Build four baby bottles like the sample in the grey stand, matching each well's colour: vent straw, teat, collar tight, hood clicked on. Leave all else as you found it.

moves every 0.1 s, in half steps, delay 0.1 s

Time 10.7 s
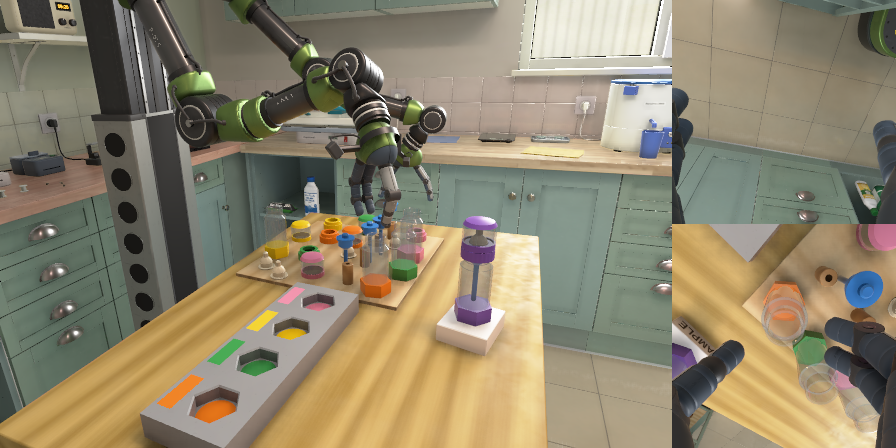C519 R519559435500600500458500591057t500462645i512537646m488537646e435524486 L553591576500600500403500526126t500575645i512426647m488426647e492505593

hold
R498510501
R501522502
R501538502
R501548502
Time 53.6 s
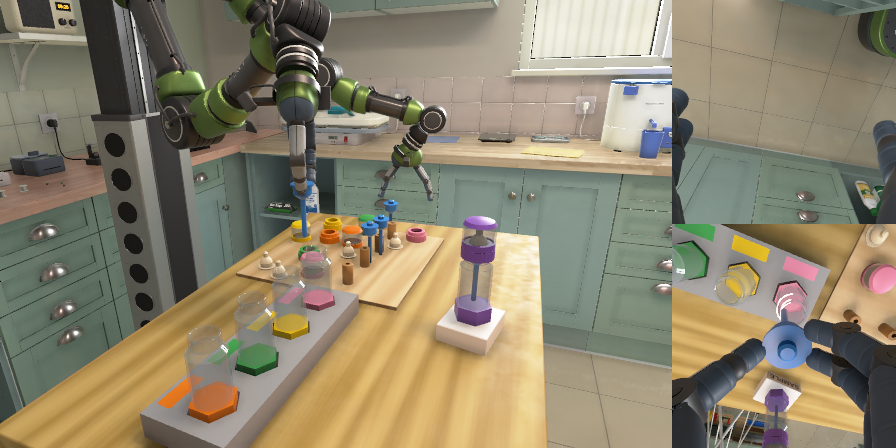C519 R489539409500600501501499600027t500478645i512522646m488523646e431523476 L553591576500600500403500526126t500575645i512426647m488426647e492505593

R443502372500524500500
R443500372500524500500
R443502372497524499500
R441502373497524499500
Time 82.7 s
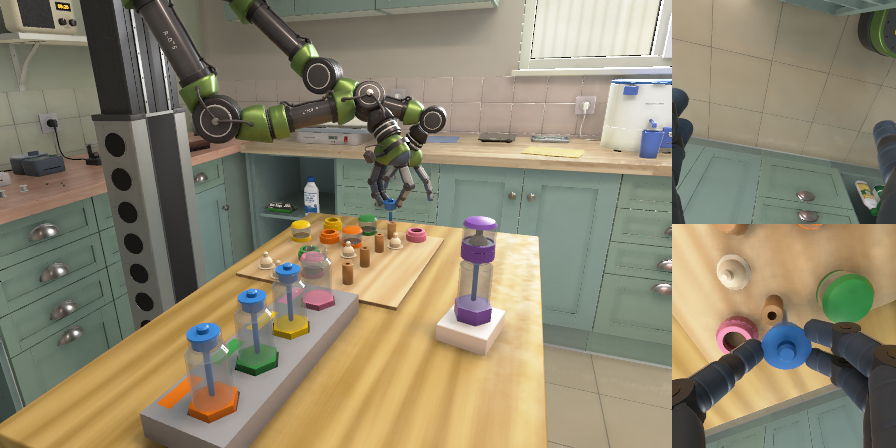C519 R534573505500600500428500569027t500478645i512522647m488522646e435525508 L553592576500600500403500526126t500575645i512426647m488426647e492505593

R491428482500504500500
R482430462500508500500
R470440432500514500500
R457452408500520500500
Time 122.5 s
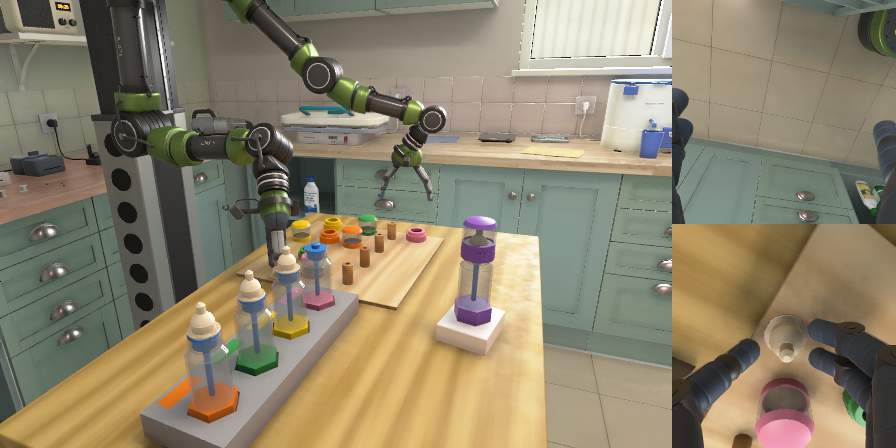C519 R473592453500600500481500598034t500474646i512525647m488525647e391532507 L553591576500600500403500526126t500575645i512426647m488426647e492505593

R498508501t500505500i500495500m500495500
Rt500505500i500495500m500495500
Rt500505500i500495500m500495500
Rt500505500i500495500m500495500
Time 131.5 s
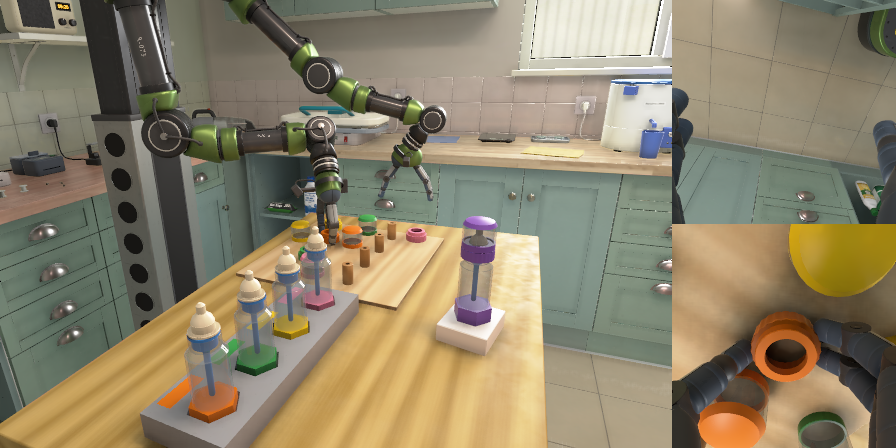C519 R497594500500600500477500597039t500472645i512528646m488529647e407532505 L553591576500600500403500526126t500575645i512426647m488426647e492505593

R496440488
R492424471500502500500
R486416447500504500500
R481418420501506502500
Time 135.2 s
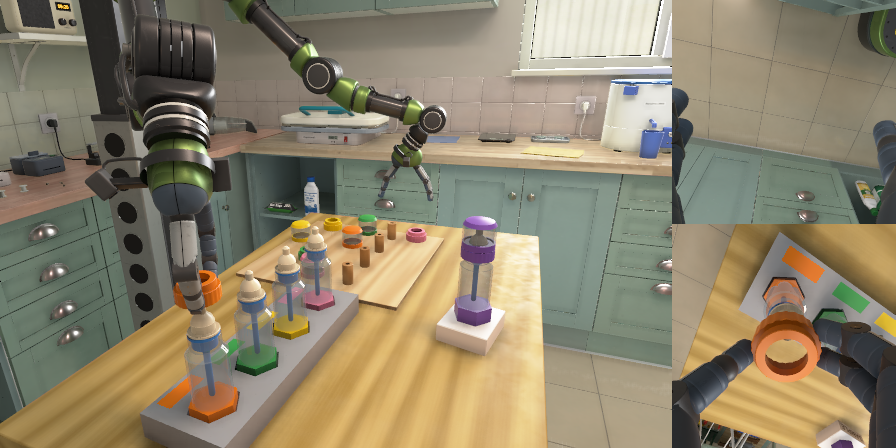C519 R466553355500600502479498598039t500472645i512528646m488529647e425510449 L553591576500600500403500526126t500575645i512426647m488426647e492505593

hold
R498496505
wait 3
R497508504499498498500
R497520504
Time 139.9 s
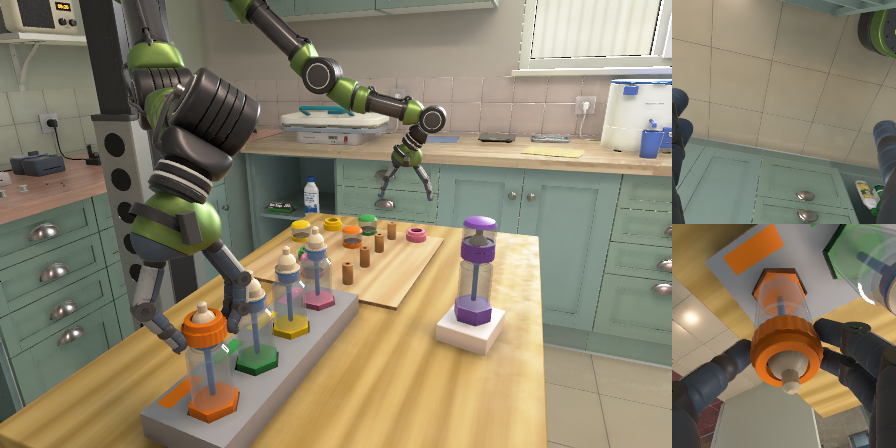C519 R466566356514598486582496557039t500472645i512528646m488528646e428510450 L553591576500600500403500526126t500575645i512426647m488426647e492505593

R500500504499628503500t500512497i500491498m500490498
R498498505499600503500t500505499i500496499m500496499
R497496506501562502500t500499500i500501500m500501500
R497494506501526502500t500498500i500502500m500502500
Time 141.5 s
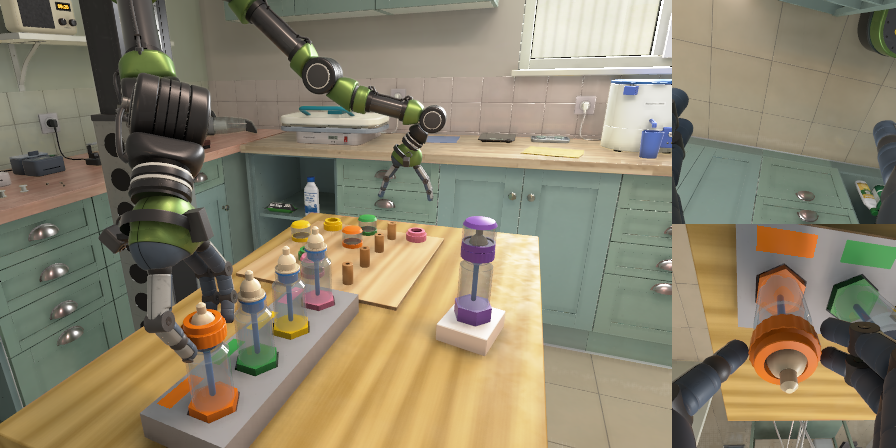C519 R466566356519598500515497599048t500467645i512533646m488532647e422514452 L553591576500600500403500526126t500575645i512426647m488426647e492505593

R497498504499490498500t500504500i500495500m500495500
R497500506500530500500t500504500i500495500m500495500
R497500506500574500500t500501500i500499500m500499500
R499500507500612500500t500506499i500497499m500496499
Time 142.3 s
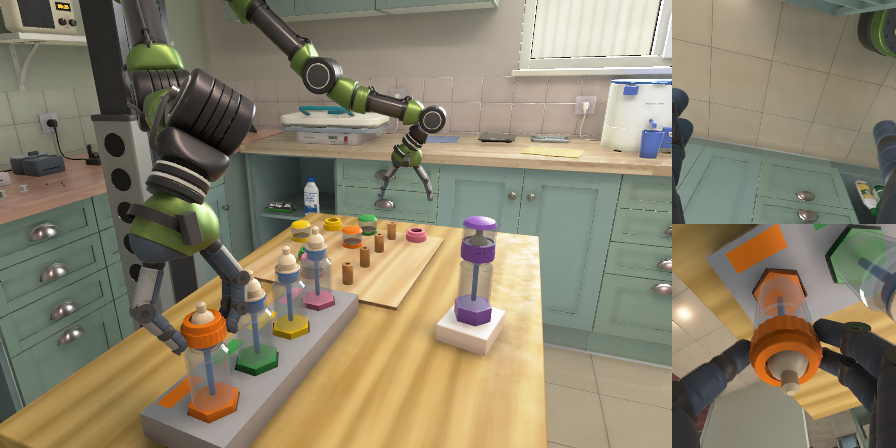C519 R466566356515598487579497562039t500471645i512528646m488528646e428511451 L553591576500600500403500526126t500575645i512426647m488426647e492505593

R502500504499628503500
R500498504499610503500t500508498i500494499m500494499
R498496505501574502500t500501500i500499500m500499500
R496494505501540502500t500499500i500501500m500501500
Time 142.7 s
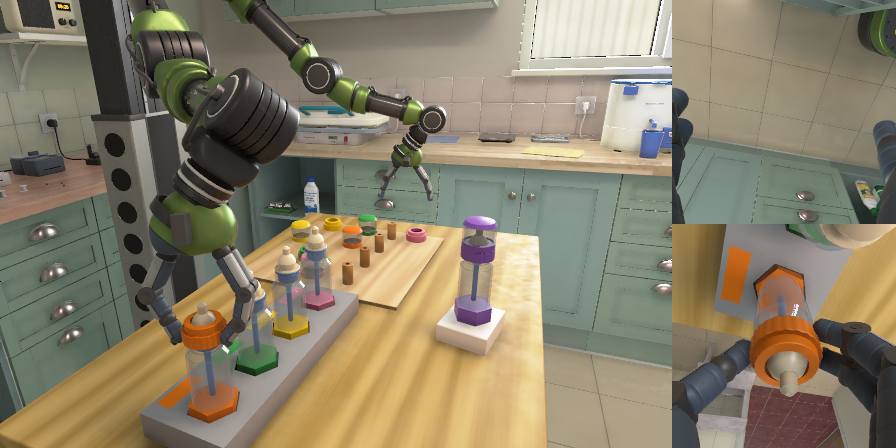C519 R466566356500598480600498491040t500471645i512528646m488528646e439493438 L553591576500600500403500526126t500575645i512426647m488426647e492505593

Rt500498500i500503500m500503500
Rt500497500i500504500m500504500
Rt500496500i500504500m500504500
R498496505t500497500i500503500
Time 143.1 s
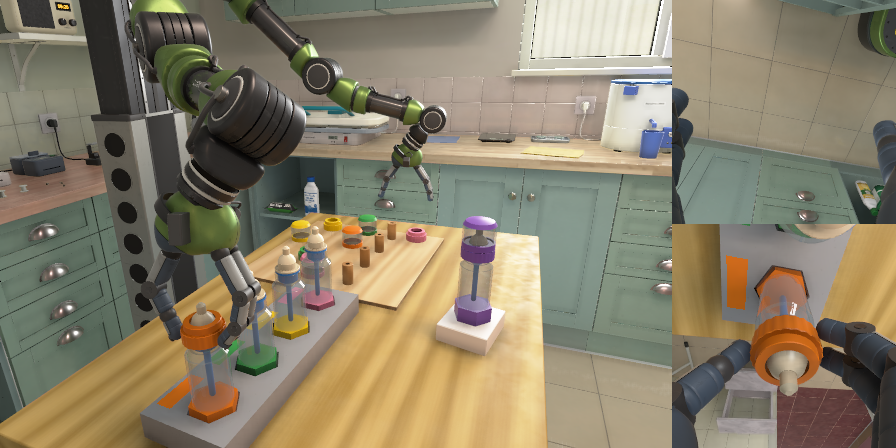C519 R466566356498598481599498484046t500468645i512531646m488532646e440491436 L553591576500600500403500526126t500575645i512426647m488426647e492505593

Rt500497500i500503500m500502500
Rm500502500
hold
R499496503499486498500t500499501
R496496502499452498500i500501501
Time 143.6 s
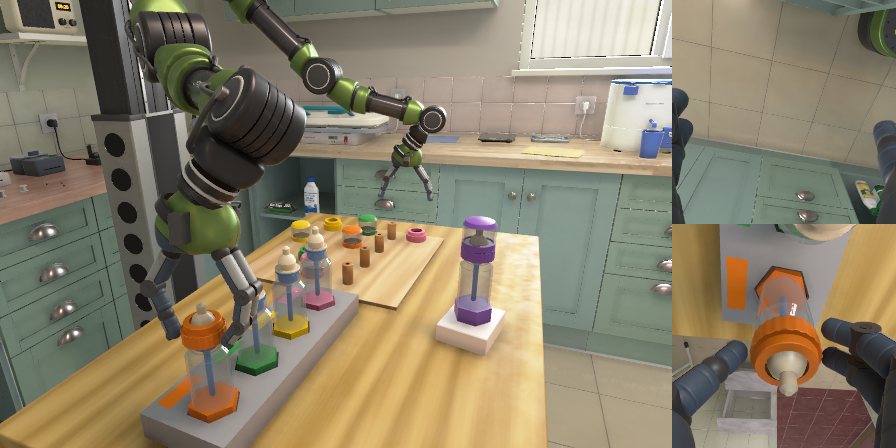C519 R466566356499598481599498486053t500464645i512534646m488534646e440491437 L553591576500600500403500526126t500575645i512426647m488426647e492505593

R495496503500416500500
R493496504500388500500
R494496501498374501500
R494496501498366501500
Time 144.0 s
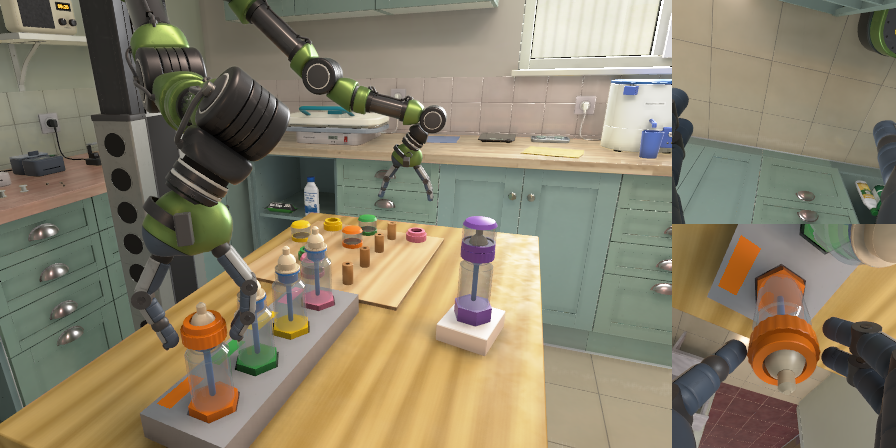C519 R466566356509598483595497533054t500464646i512535647m488535646e434503444 L553591576500600500403500526126t500575645i512426647m488426647e492505593

R496496500498362501500
R496496500498362501500
R495496498497366499500t500504500i500496500m500497501
R496496497495398498500t500505500i500495500m500495501
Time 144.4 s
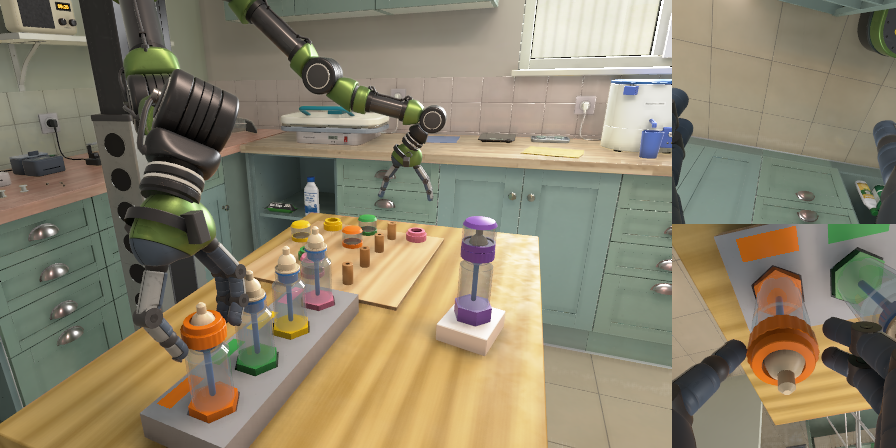C519 R466566356518598497533496594053t500465646i512535647m488534646e424514452 L553591576500600500403500526126t500575645i512426647m488426647e492505593

R496496497495436498500t500505500i500495500m500495500
Rt500506500i500494500m500495500
R499498503500496500500t500506500i500494500m500494500
R498500505502540499500t500501500i500494500m500499500
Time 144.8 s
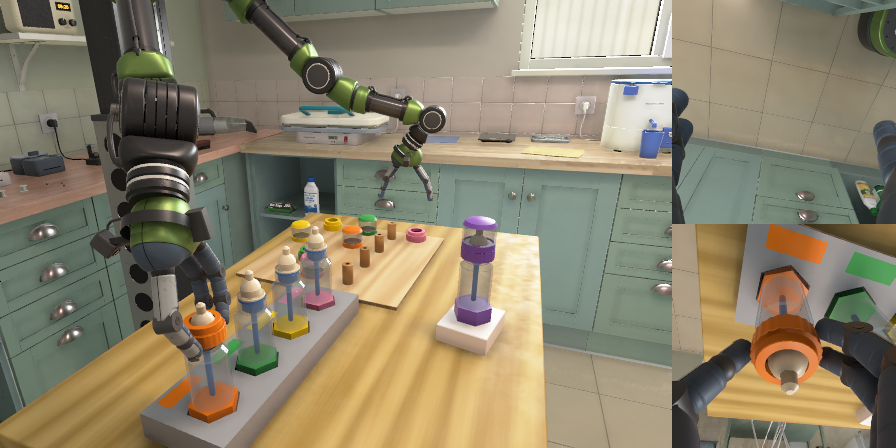C519 R466566356519598500506498600042t500470646i512530647m488530647e421514452 L553591576500600500403500526126t500575645i512426647m488426647e492505593

R498500505502584499500t500505499i500496499m500496499
R497500506500616500500t500510497i500494498m500493498
R498500505498632501500t500515495i500491497m500490497
R500500504499640503500
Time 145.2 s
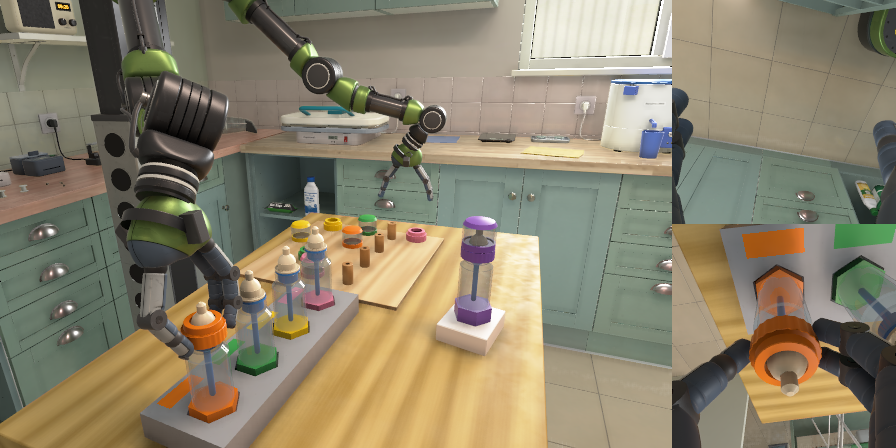C519 R466566356518598493551497586040t500471646i512528647m488529647e424514453 L553591576500600500403500526126t500575645i512426647m488426647e492505593

R500500504499642503500
R500500504499636503500t500512497i500490498m500490498
R500500504499628503500
R498498505501602502500t500506499i500495499m500495499
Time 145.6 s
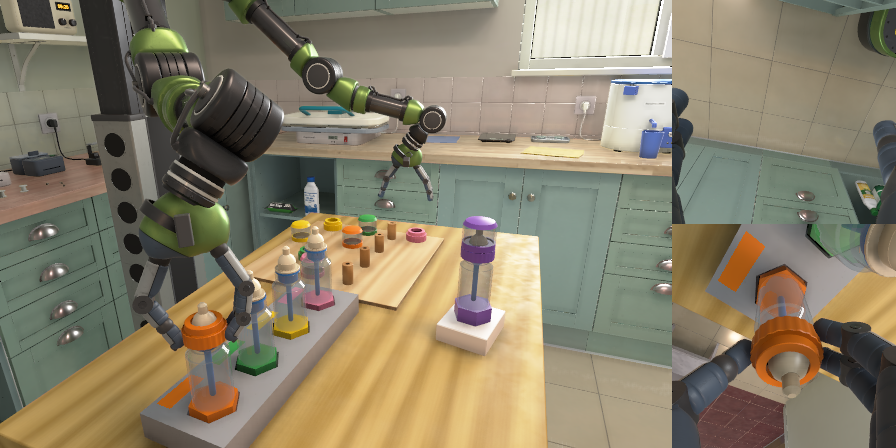C519 R466567356507598482597497523039t500472645i512528646m488529646e433505446 L553591576500600500403500526126t500575645i512426647m488426647e492505593

R497496506501566502500t500501500i500500501m500500501
R497494506t500499500i500502500m500502500
R496494505501508502500t500498500i500503500m500503500
R497496504502476499500t500496500i500504500m500504500
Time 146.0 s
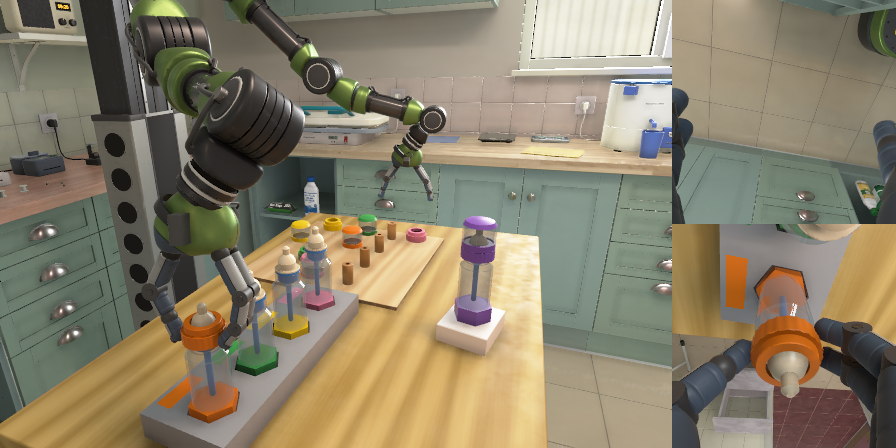C519 R466566356499598480599498485043t500470645i512530647m488531647e439492437 L553591576500600500403500526126t500575645i512426647m488426647e492505593

R497496504502434499500t500495500i500505500m500504500
R496496502500398500500
R495496503498376501500t500497500
R494494501498366501500
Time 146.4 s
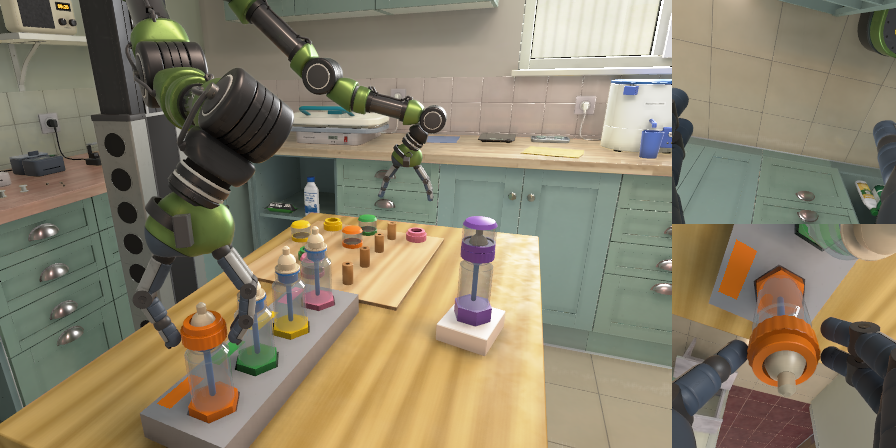C519 R466566356507598483597497525052t500466645i512534647m488534647e436500443 L553591576500600500403500526126t500575645i512426647m488426647e492505593

R494496501498362501500
R495496498497362499500
R496498497497362499500
R496496497497382499500t500505500i500495500m500495500
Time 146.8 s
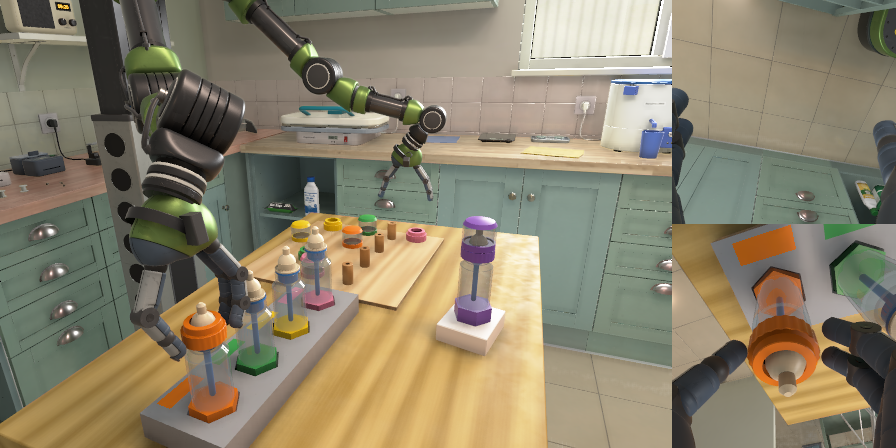C519 R466566356518598494549497587053t500465645i512535647m488535647e426512452 L553591576500600500403500526126t500575645i512426647m488426647e492505593

R496496497496420500500
R497496499497458499500i500495500m500495500
R499498503497486499500t500504500i500495500m500495500
R498498505499522498500t500504500i500495500m500495500
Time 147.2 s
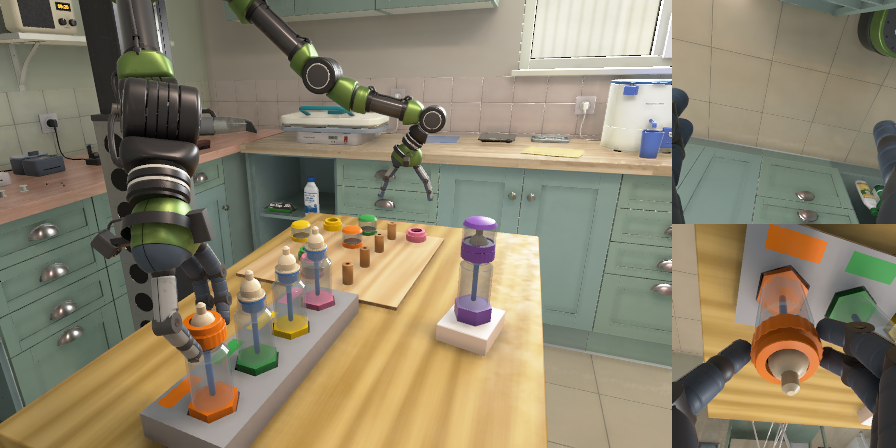C519 R466566356519598501506498600044t500469645i512530647m488530647e422514452 L553591576500600500403500526126t500575645i512426647m488426647e492505593

R497500506500566500500t500500501i500499500m500499500
R497500506500606500500t500504499i500497499m500496499
R498500505500628500500t500510497i500493498m500493498
R500500504498638501500t500514496i500491498m500490498
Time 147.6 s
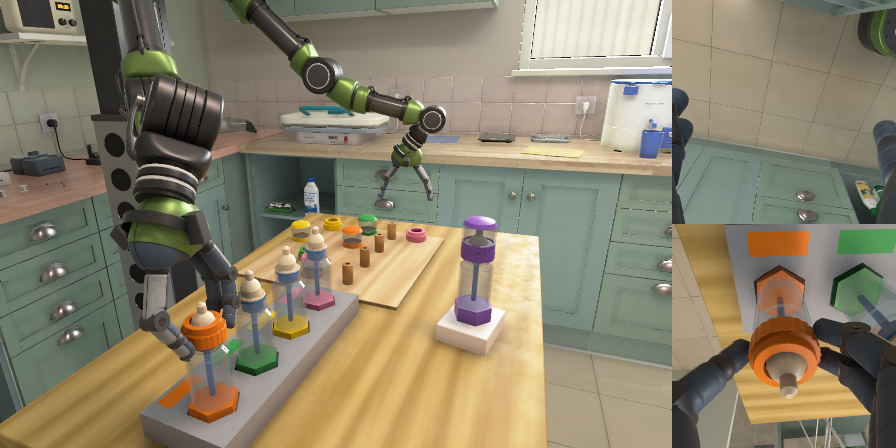C519 R466567356518598493553497585040t500470645i512528646m488528646e425513452 L553591576500600500403500526126t500575645i512426647m488426647e492505593

R500498504498640501500m500491498
R500498504499638503500t500513497i500490498m500490498
R499498503499630503500
R500498504499616503500t500509498i500493499m500493499
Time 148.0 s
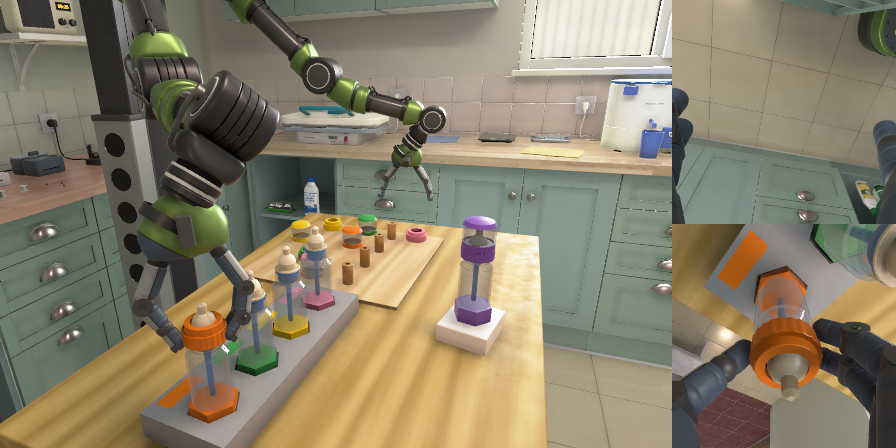C519 R466567356509598483595497530039t500471645i512528646m488528646e432506447 L553591576500600500403500526126t500575645i512426647m488426647e492505593

R498496505501582502500t500502500i500498500m500498500
R497494506501546502500t500499500i500501500m500501500
R496494505503516501500t500498500i500502500m500502500
R496494505500492500500t500497500i500504500m500503500
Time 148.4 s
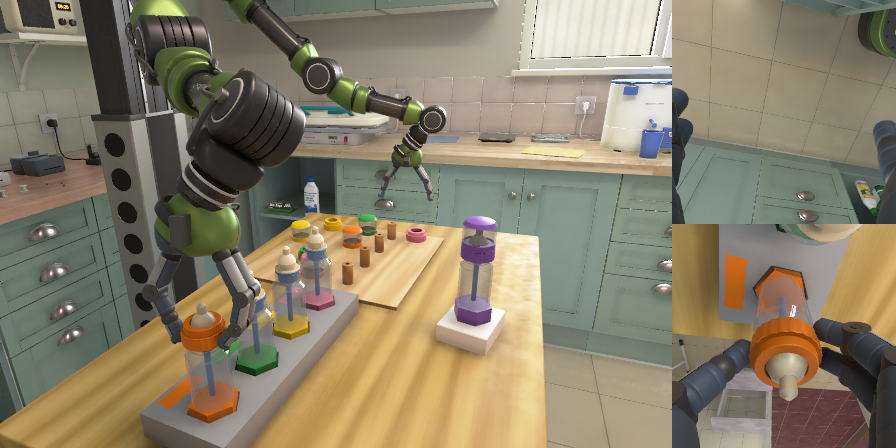C519 R466567356499598481599498486042t500470645i512529646m488529647e439492437 L553591576500600500403500526126t500575645i512426647m488426647e492505593

R496494502500452500500t500496500i500505500m500505500
R496496502499414498500t500496500i500505500m500505500
R495496503500386500500
R495496503500372500500t500498500
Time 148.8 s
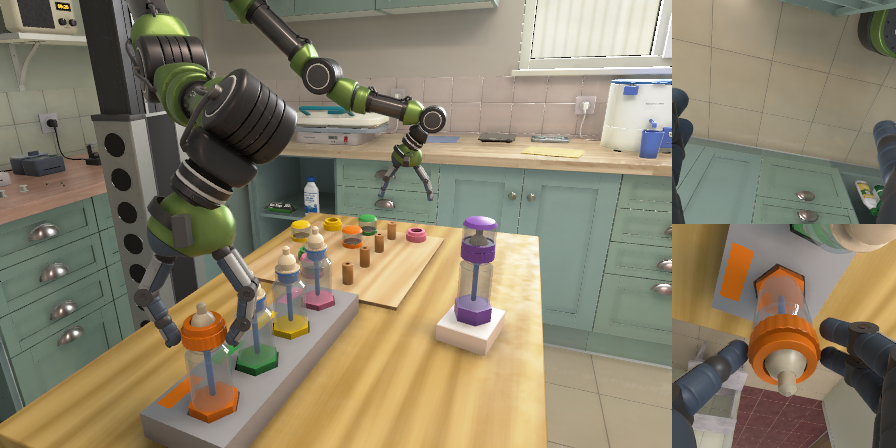C519 R466567356507598483597497525051t500465645i512534646m488534647e434503444 L553591576500600500403500526126t500575645i512426647m488426647e492505593

R494496501498364501500
R496496500498362501500
R496496500497362499500
R496496497497368499500t500504500i500496500m500496500
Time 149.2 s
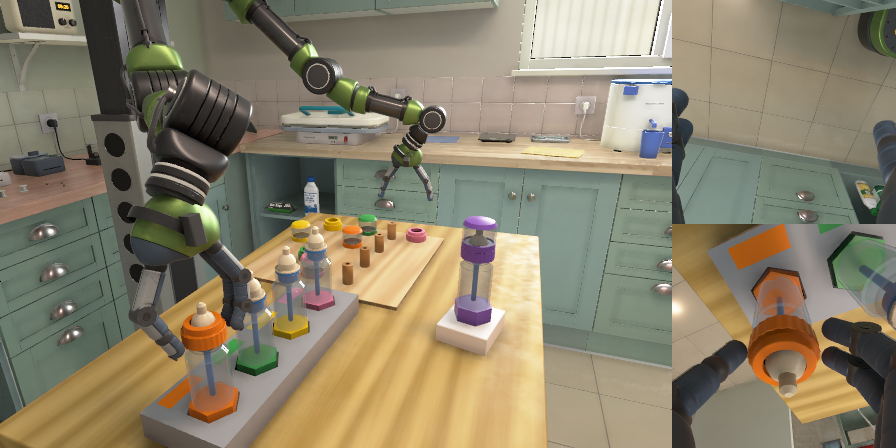C519 R466567356517598492558497581053t500465645i512535646m488535647e427511451 L553591576500600500403500526126t500575645i512426647m488426647e492505593

R496496497496400500500i500495500m500495500
R496496497495438498500t500505500m500495500
R496498502497472499500t500504500i500495500m500495500
Rt500504500i500495500m500495500
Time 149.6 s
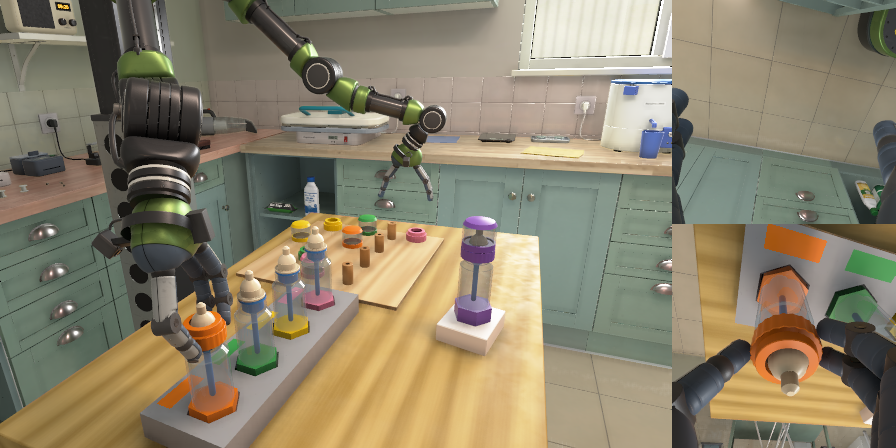C519 R466566356519598501506498600043t500469645i512530646m488530647e421514452 L553591576500600500403500526126t500575645i512426647m488426647e492505593

Rt500501500i500495500m500495500
Rt500502500i500498500m500498500
Rt500508499i500495499m500495499
Rt500513497i500492498m500492498
R499498503500524500500t500513496i500491497m500491497
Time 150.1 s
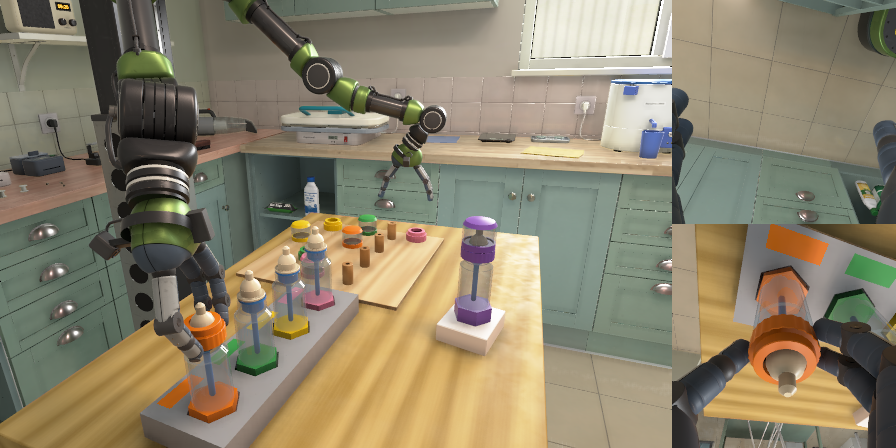C519 R466566356519598501505498600041t500470645i512528647m488528647e421514452 L553591576500600500403500526126t500575645i512426647m488426647e492505593

R498500505500568500500t500514496i500489497m500489497
R499500507500608500500
R499500507500630500500
R498500505498638501500
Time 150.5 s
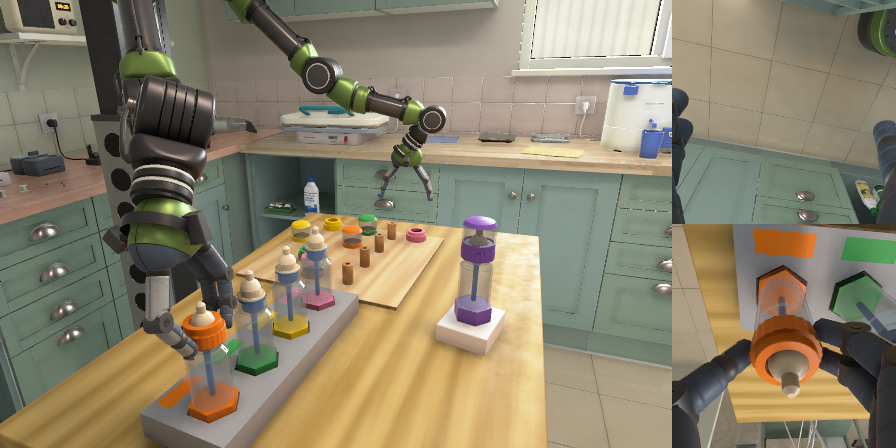C519 R466567356519598496535497594039t500472645i512528646m488528647e423514453 L553591576500600500403500526126t500575645i512426647m488426647e492505593

R500500504499642503500
R500500504499638503500
R500500504501632502500
R501500506501616502500t500509498i500492498m500492498
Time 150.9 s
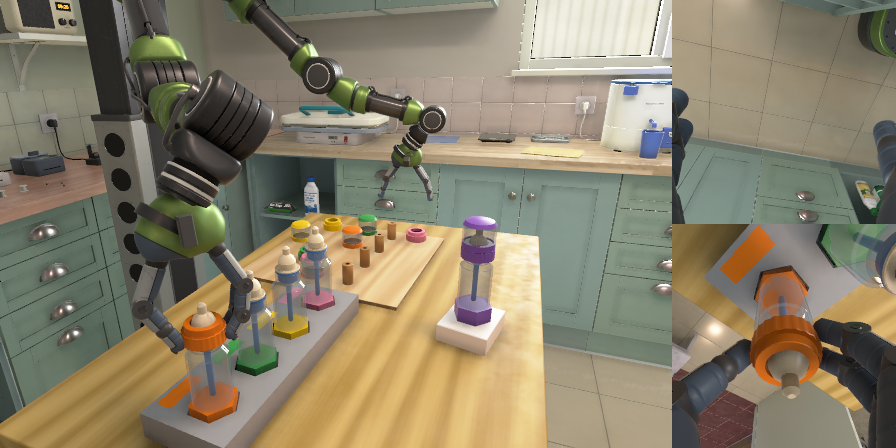C519 R466567356509598482595497530039t500472645i512528646m488528647e435502444 L553591576500600500403500526126t500575645i512426647m488426647e492505593

R498498505501582502500t500503500i500498500m500498500
R497496506501546502500t500499500i500501500m500501500
R497496506502516499500t500498500i500502500m500502500
R498496505502492499500t500497500i500503500m500503500
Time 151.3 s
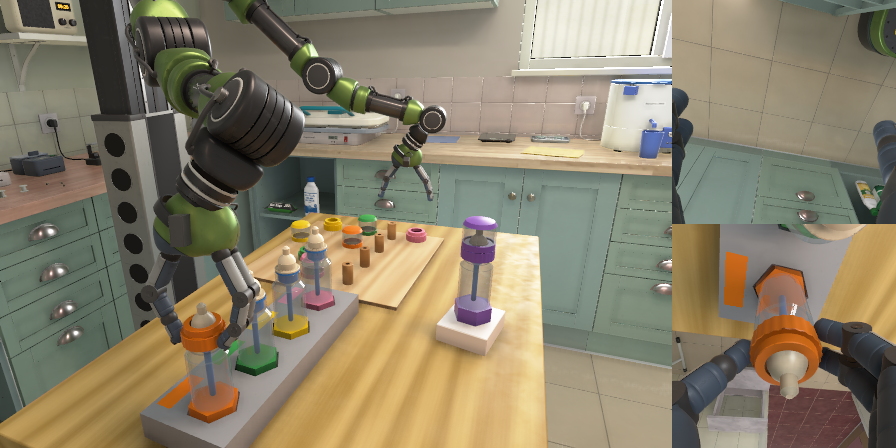C519 R466567356499598480599498487041t500471645i512529646m488529647e439492437 L553591576500600500403500526126t500575645i512426647m488426647e492505593

R497496504502452499500t500496500i500505500m500505500
R497496504500414500500t500495500i500505500m500505500
R495496503500386500500
R493496504500372500500
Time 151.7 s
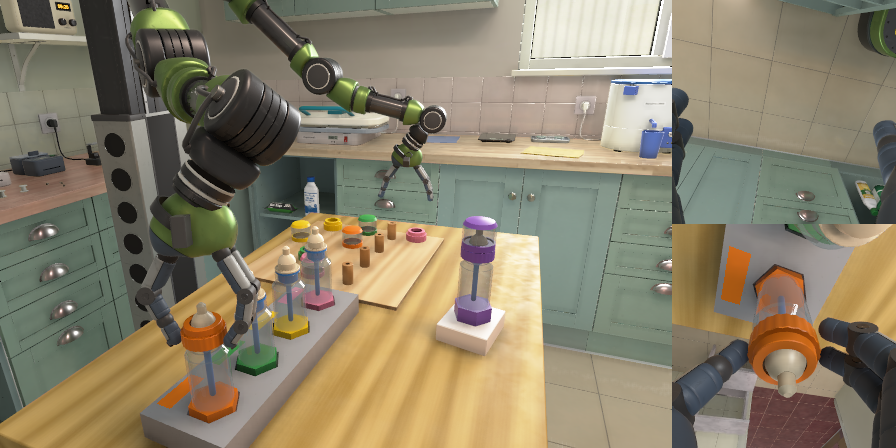C519 R466567356504598482600497508049t500466645i512533646m488533647e437498441 L553591576500600500403500526126t500575645i512426647m488426647e492505593

R494496501498366501500
R494496501498362501500
R495496498497362499500
R496496497497368499500t500504500i500496500m500496500
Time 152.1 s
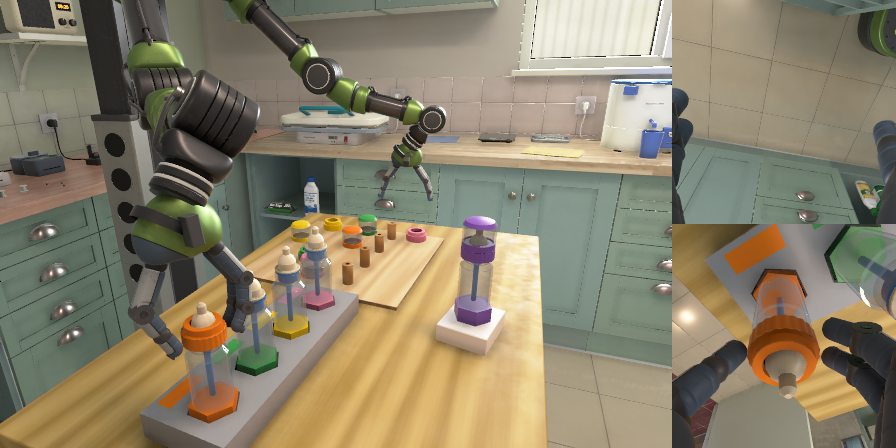C519 R466567356516598490566497575053t500464645i512535646m488535647e427511451 L553591576500600500403500526126t500575645i512426647m488426647e492505593

R496496497495400498500i500495500m500495500
R499496498495438498500t500505500m500495500
R498498501497474499500t500504500i500495500m500495500
R497498504500500500500t500504500i500496500m500495500
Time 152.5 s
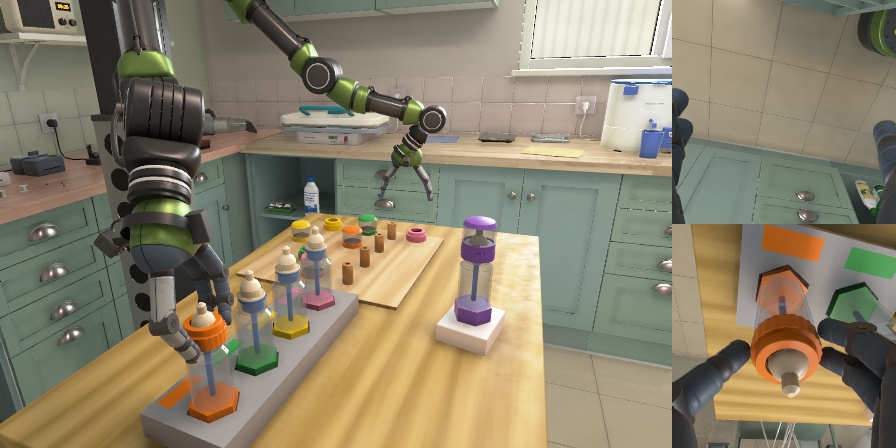C519 R466566356519598500507498600045t500469645i512531646m488530647e421514452 L553591576500600500403500526126t500575645i512426647m488426647e492505593

R497500506500544500500t500504500i500495500m500495500
R497500506500588500500t500502500i500499500m500498500
R498502505500620500500t500507498i500496499m500495498
R498502505500634500500t500513496i500492498m500491497
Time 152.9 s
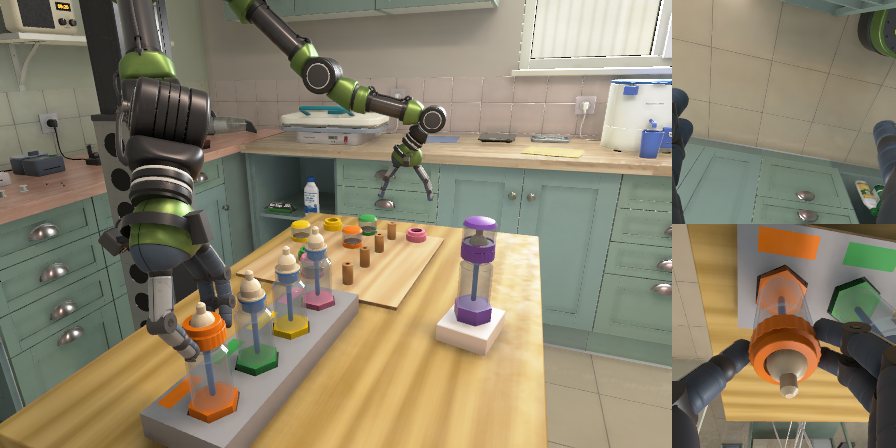C519 R466567356519598496535497593041t500470645i512529647m488528647e424514453 L553591576500600500403500526126t500575645i512426647m488426647e492505593

R500502504499640503500i500491498
R500500504499640503500t500513497i500491498m500490498
R500500504499632503500
R500500504501624502500
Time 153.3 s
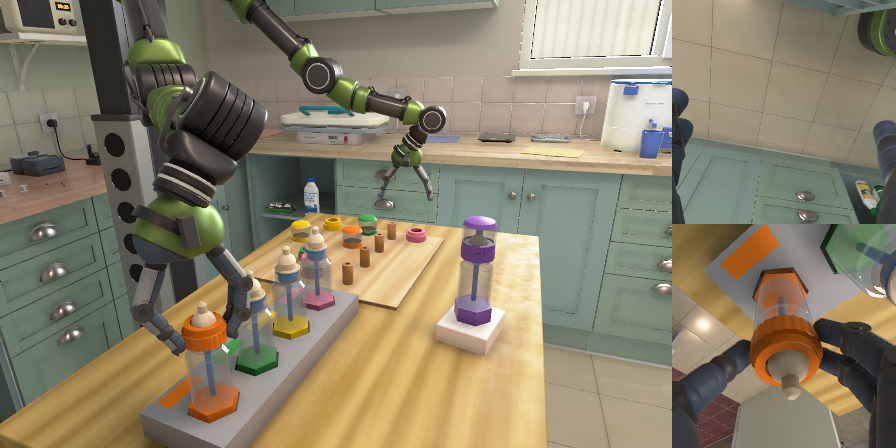C519 R466567356512598485588497548039t500472644i512528646m488528646e431507448 L553591576500600500403500526126t500575645i512426647m488426647e492505593

R498498505501600502500t500506499i500495499m500495499
R497496506501564502500t500501500i500500501m500501500
R497496506t500499500i500502500m500502500
R497496506500508500500t500498500i500503500m500503500
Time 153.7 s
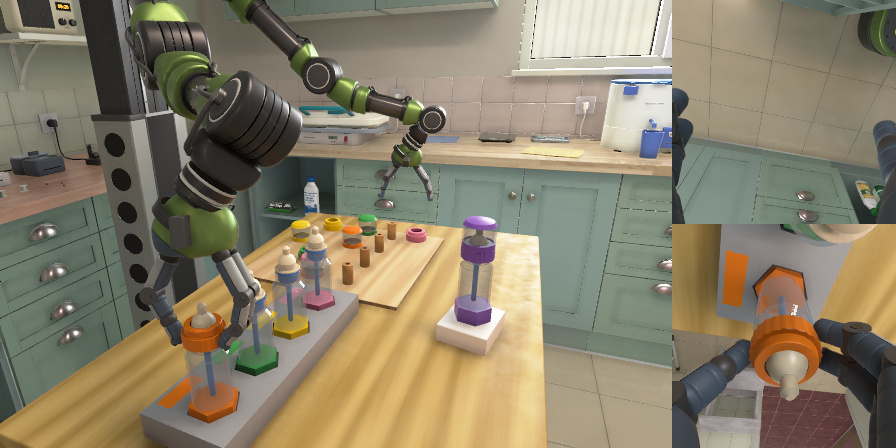C519 R466567356500598480599498487041t500471645i512529646m488529646e439491437 L553591576500600500403500526126t500575645i512426647m488426647e492505593

R497496504502478499500t500496500i500504500m500503500
R497496504502438499500t500495500i500505500m500505500
R496496502500402500500
R495496503498378501500
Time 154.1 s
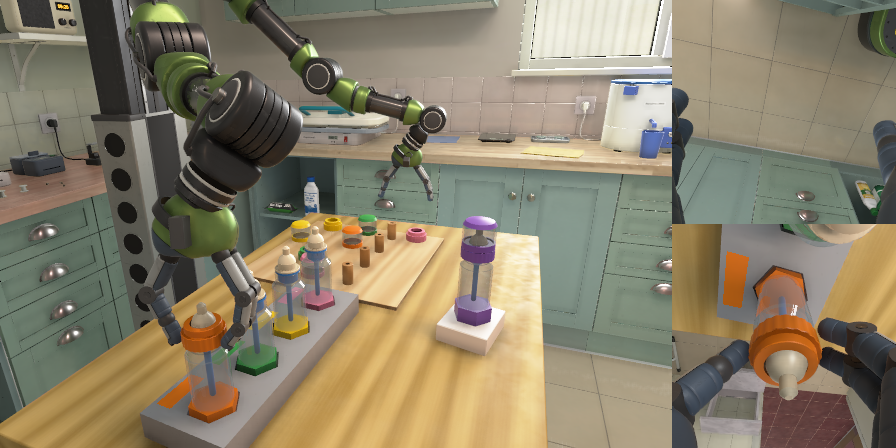C519 R466567356502598481600498498048t500467645i512533646m488532646e438496439 L553591576500600500403500526126t500575645i512426647m488426647e492505593

R494494501498368501500
R494494501498362501500
R496496500498362501500
R495498498497362499500t500499500
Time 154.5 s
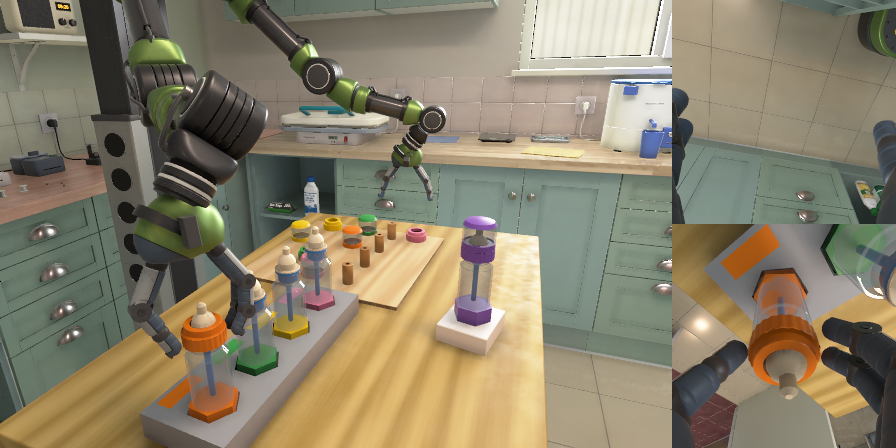C519 R466567356515598488575497566053t500465645i512535646m488535646e429510450 L553591576500600500403500526126t500575645i512426647m488426647e492505593

R496496497497380499500t500504501i500495500m500495500
R496496497495416498500
R497496499497454499500
R499498503497482499500t500505500i500495500m500495500
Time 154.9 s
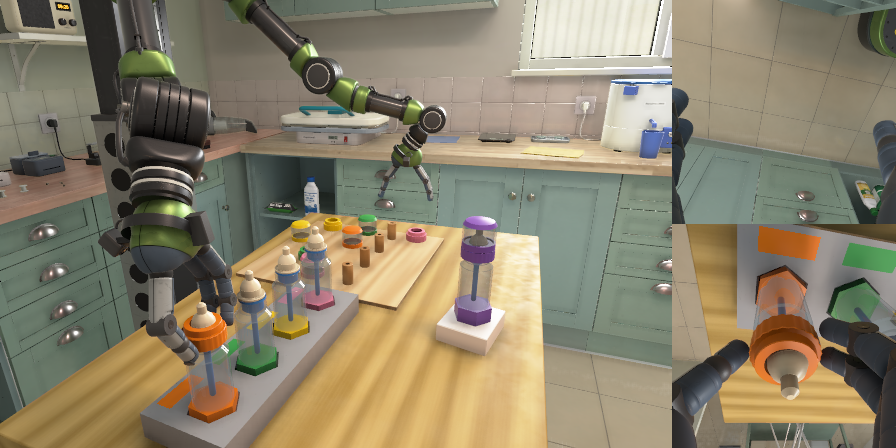C519 R466567356519598500510498599046t500468646i512531646m488531646e421514452 L553591576500600500403500526126t500575645i512426647m488426647e492505593

R497498504500518500500t500505500i500495500m500495500
R497500506500562500500t500501500m500499500
R497500506500602500500t500504499i500498500m500497500
R498500505500626500500t500510497i500495498m500494498
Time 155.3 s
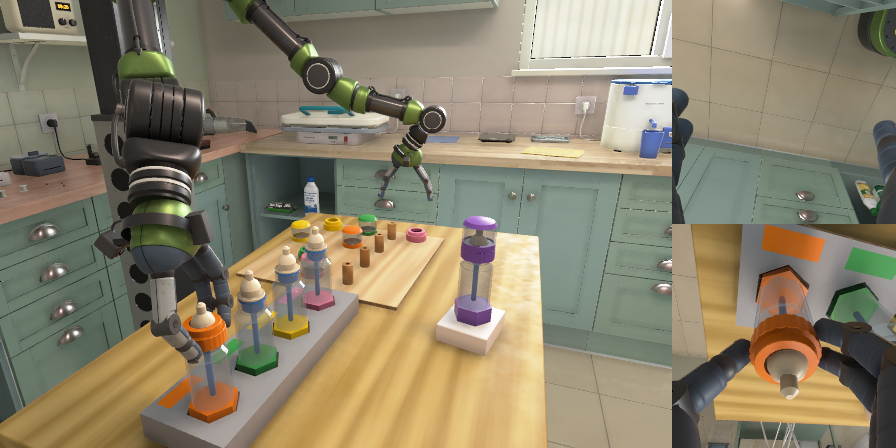C519 R466567356519598498526497597042t500469646i512528647m488529647e423514453 L553591576500600500403500526126t500575645i512426647m488426647e492505593

R500500504498638501500t500515496i500492498m500490498
R500500504498640501500t500513496
R500500504499638503500t500513497i500491498m500490498
R500500504499630503500i500490498
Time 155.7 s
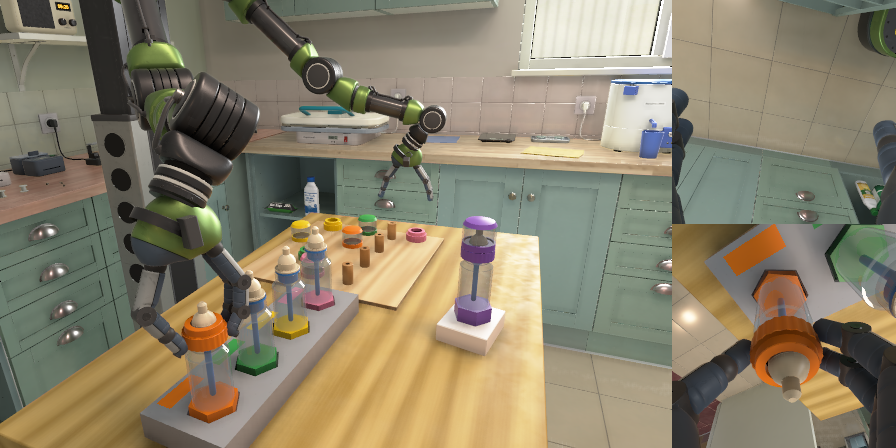C519 R466567356512598485587497550039t500472645i512528646m488528646e432506447 L553591576500600500403500526126t500575645i512426647m488426647e492505593

R500498504501618502500t500510498i500492499m500492499
R498496505501584502500t500504499i500497499m500497499
R496494505501550502500t500499500i500501500m500501500
Rt500498500i500502500m500502500
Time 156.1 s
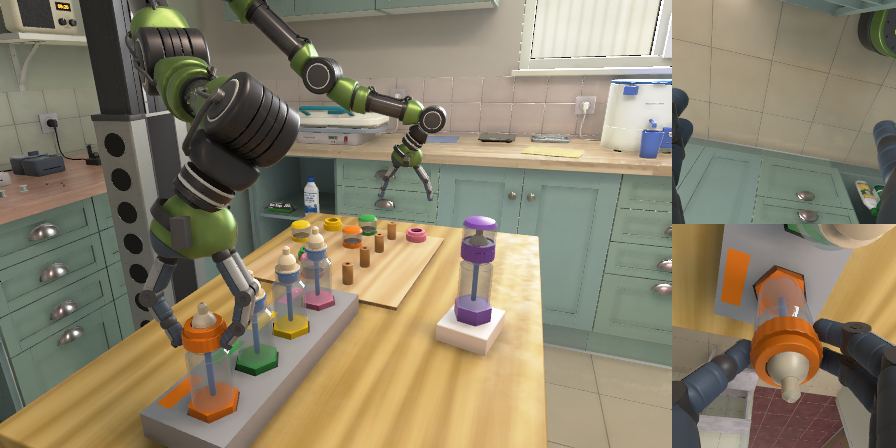C519 R466567356500598481599498490040t500471645i512529646m488529646e439492437 L553591576500600500403500526126t500575645i512426647m488426647e492505593

Rt500497500i500503500m500503500
Rt500496500i500504500m500504500
R498496505t500495500i500505500m500504500
hold
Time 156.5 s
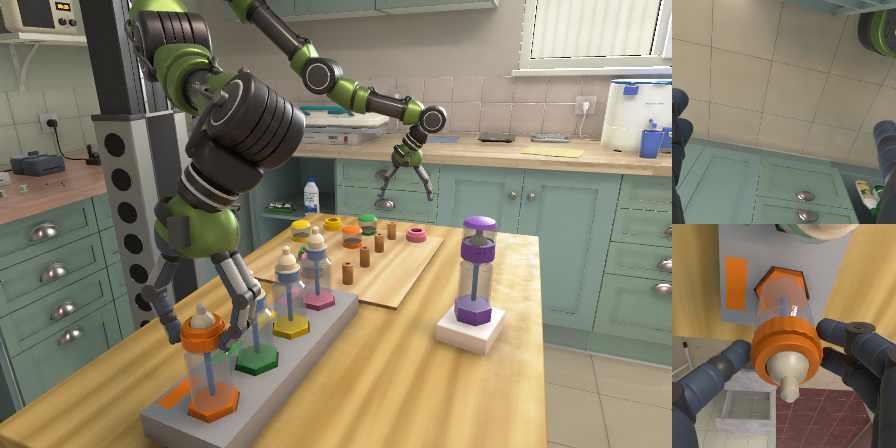C519 R466567356499598481599498484048t500467645i512532646m488532646e440490436 L553591576500600500403500526126t500575645i512426647m488426647e492505593

Rm500502500
R499496503500484500500
R496496502500452500500
R495496503500420500500
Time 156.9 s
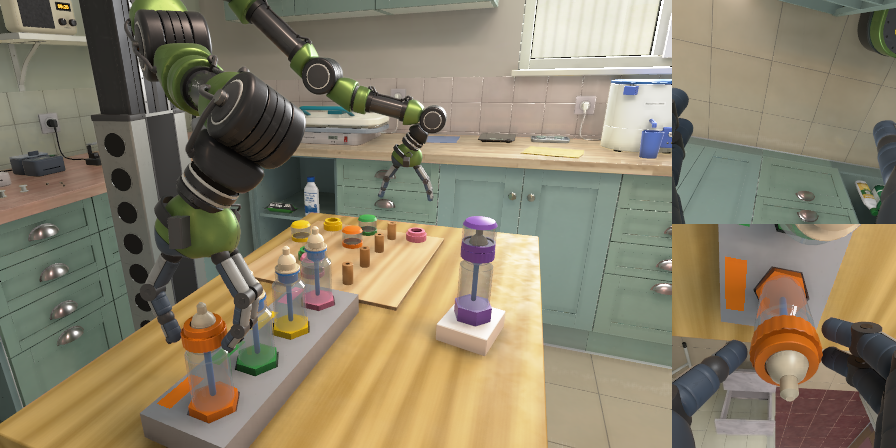C519 R466567356499598481599498486053t500465645i512535646m488534646e440491436 L553591576500600500403500526126t500575645i512426647m488426647e492505593

R495496503499396498500
R495496503497382499500i500500501
R494496501498374501500
R494496501498372501500
